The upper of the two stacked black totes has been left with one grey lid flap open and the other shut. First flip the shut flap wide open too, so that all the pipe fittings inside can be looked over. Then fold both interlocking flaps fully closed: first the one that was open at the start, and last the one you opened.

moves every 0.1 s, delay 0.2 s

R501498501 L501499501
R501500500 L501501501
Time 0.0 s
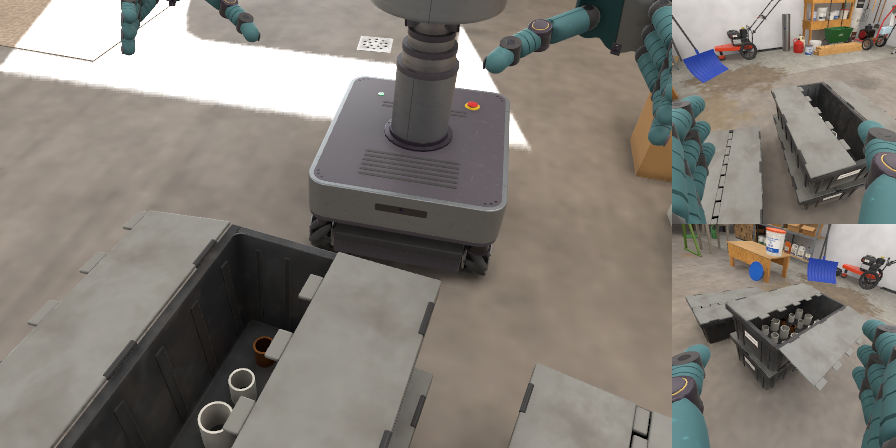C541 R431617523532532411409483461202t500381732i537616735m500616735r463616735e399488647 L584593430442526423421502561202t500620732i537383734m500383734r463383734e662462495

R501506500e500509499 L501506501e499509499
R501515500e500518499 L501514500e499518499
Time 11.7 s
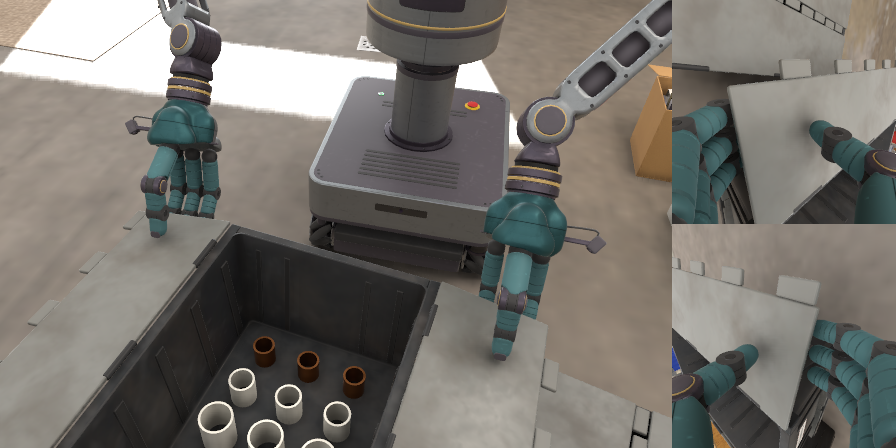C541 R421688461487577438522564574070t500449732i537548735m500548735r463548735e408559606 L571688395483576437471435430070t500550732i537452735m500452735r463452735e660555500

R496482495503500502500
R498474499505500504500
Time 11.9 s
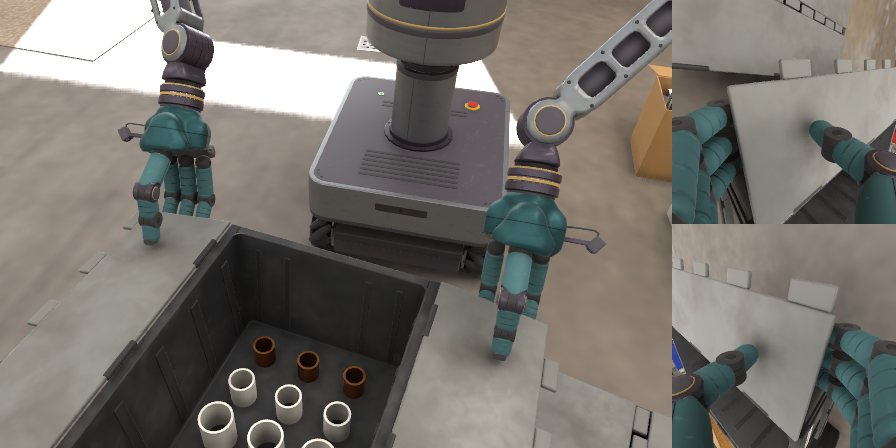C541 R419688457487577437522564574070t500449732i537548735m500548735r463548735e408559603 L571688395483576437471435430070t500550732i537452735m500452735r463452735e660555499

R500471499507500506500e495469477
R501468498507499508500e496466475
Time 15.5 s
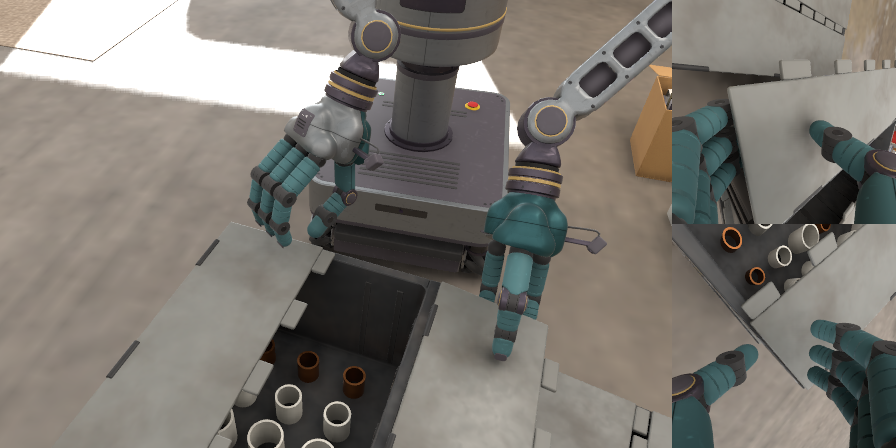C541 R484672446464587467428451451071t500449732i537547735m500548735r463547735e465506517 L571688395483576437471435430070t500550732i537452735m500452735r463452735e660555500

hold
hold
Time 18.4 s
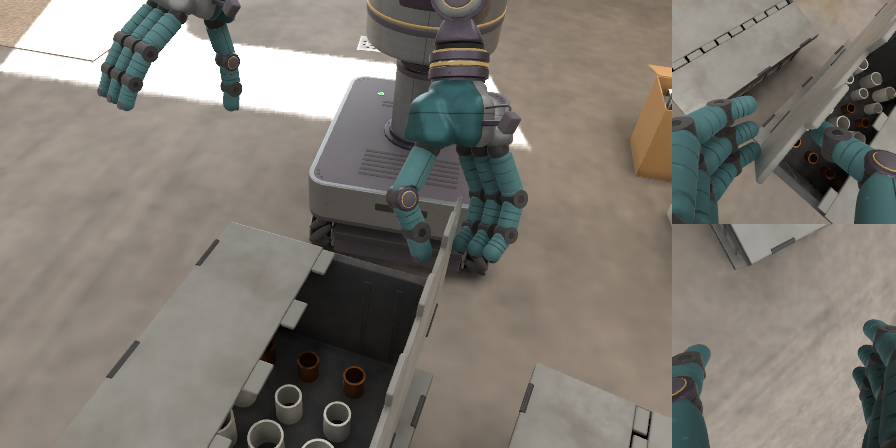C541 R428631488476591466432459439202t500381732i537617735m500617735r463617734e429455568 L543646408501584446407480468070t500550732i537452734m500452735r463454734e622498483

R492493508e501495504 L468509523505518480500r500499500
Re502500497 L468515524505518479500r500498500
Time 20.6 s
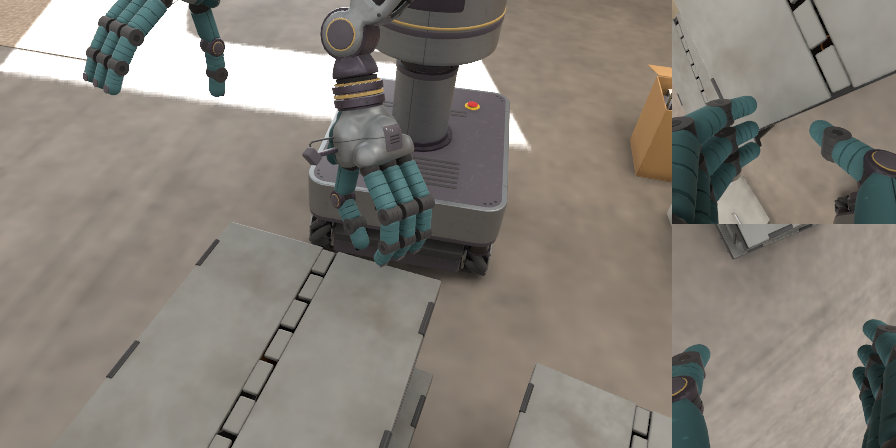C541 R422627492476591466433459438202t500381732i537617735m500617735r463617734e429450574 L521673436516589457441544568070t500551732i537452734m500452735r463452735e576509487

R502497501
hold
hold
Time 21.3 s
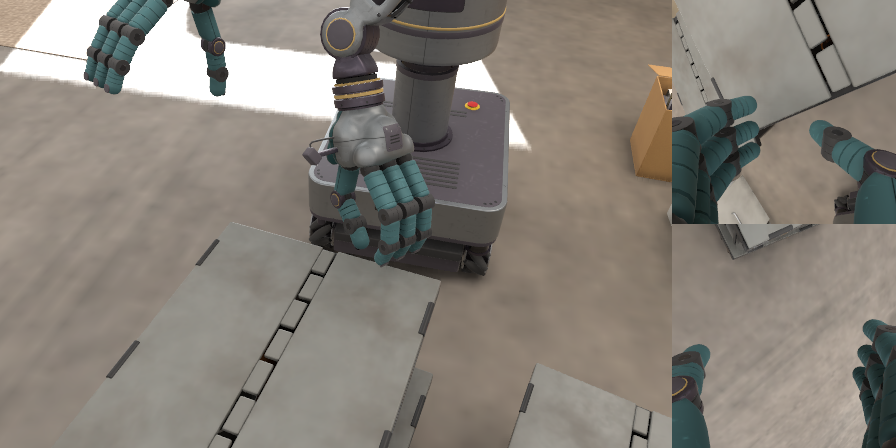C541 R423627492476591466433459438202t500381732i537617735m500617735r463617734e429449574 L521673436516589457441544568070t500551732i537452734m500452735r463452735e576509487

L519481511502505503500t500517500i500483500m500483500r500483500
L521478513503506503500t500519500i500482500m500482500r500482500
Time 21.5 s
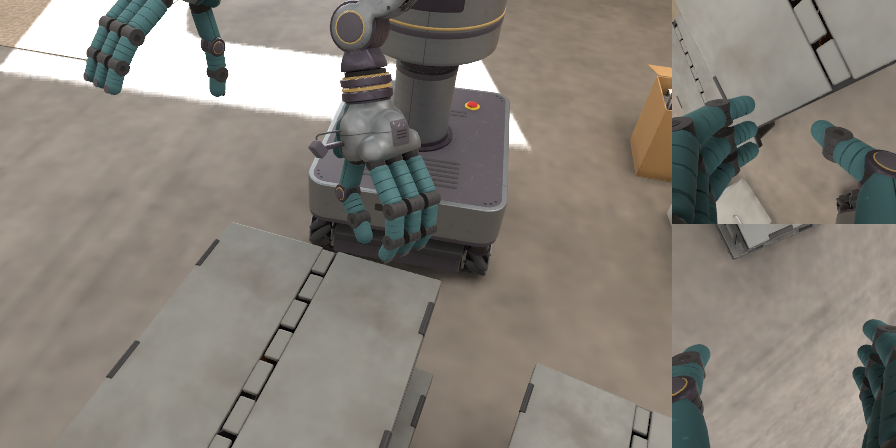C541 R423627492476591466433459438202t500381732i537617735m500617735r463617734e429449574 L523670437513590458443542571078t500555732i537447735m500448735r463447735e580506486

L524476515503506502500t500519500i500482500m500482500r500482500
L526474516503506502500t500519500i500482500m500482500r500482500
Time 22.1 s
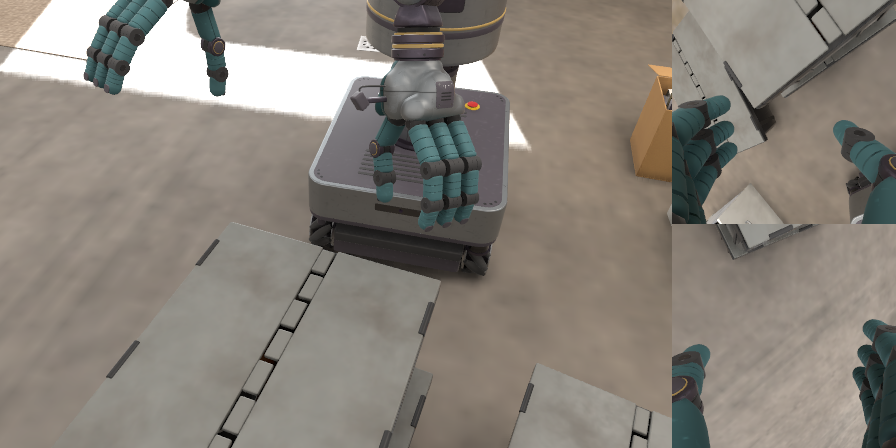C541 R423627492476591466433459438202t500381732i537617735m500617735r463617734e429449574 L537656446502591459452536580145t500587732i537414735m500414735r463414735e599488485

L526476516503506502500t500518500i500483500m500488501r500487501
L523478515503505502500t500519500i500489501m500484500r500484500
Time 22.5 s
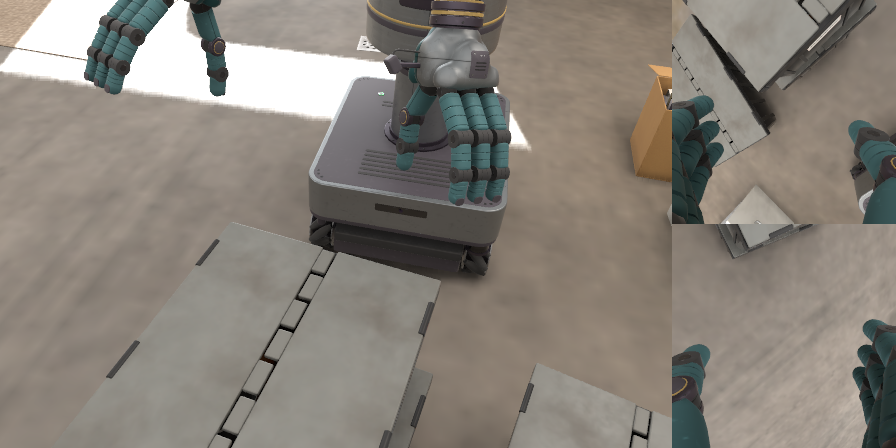C541 R423627492476591466433459438202t500381732i537617735m500617735r463617734e429449574 L547646453495592462459533585187t500610732i537392735m500394735r463393735e615476487

L513488509502503500500t500503500
L507493504t500502500
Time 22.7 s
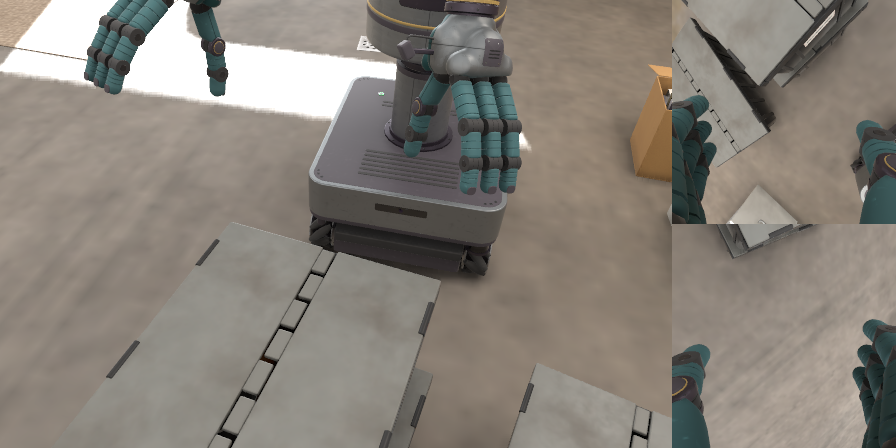C541 R423627492476591466433459438202t500381732i537617735m500617735r463617734e429450574 L551642455492592463462532587202t500618732i537387735m500384735r463383735e620471489

L503497502
hold
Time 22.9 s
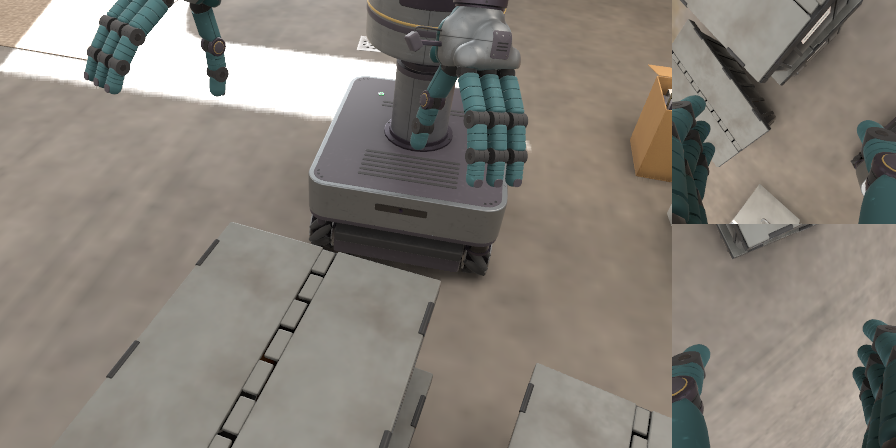C541 R423627492476591466433459438202t500381732i537617735m500617735r463617734e429450574 L553640457491593464463531588202t500619732i537383735m500383735r463383735e623468491

hold
hold
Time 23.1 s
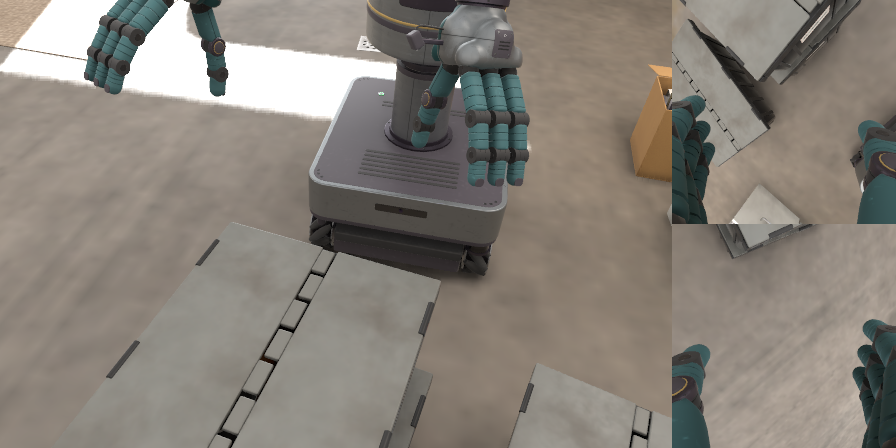C541 R423627492475591466433459438202t500381732i537617735m500617735r463617734e429450574 L553640457491593464463531588202t500620732i537383735m500383735r463383735e623467491

L501498501
hold
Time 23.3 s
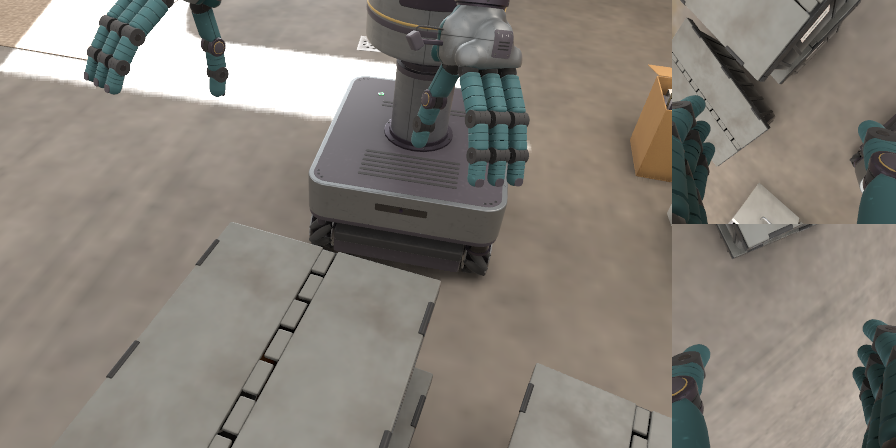C541 R423627492475591466433459438202t500381732i537617735m500617735r463617734e429450574 L553640457492593464463530588202t500620732i537383735m500383735r463383735e623467491

hold
hold
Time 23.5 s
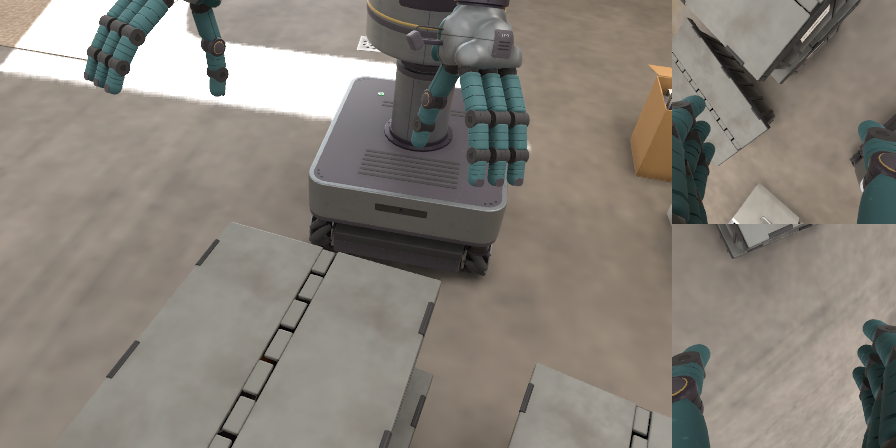C541 R423627492475591466433459438202t500381732i537617735m500617735r463617734e429450574 L553639457492593464463531588202t500620732i537383735m500383735r463383735e623467491

hold
hold
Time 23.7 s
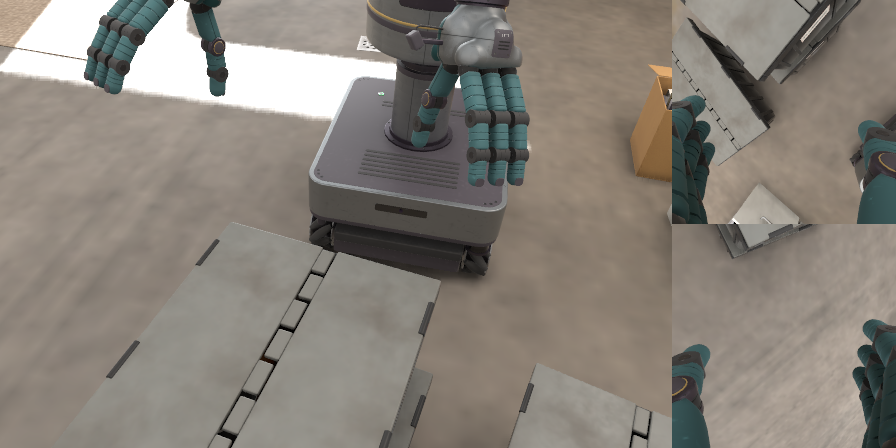C541 R423627492475591466433459438202t500381732i537617735m500617735r463617734e429450574 L553639457492593464463531588202t500620732i537383735m500383735r463383735e623466491

hold
hold
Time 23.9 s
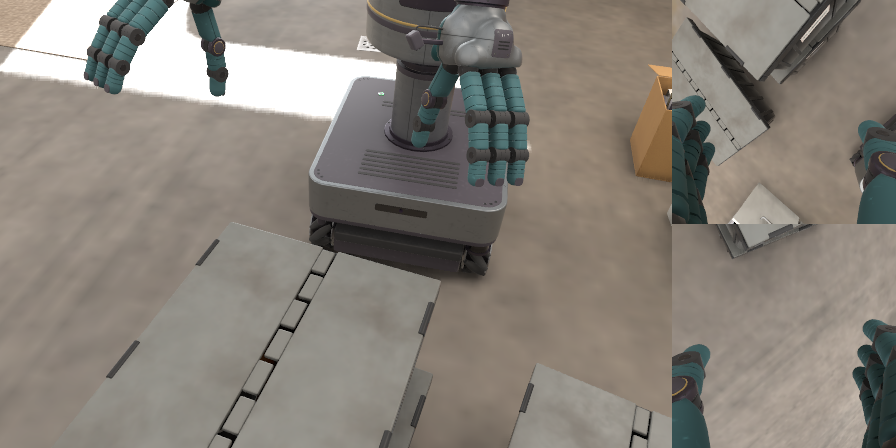C541 R423627492475591466433459438202t500381732i537617735m500617735r463617734e429450574 L553639457492593464463531588202t500620732i537383735m500383735r463383735e623466491

done
